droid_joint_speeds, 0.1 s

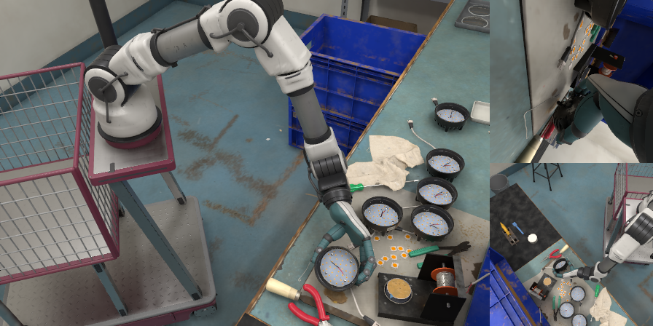R joints 31 57 -6 101 70 -56 -107, 672 -635 808, -66 -69 -31, 75 -64 -17, 83, tips 15 -3 124, 21 95 125, 4 95 125, -12 94 122. Camera 427 -1114 1650, 10 71 -70, 97 -22 -7

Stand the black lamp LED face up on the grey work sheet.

[-0.04, 0.04, 0.02, -0.03, 0.05, -0.03, -0.01, 0.28, 0.000, 0.000, 0.000, 0.000, 0.000, 0.000, 0.000, 0.000, 0.000, 0.000, 0.000, 0.000]
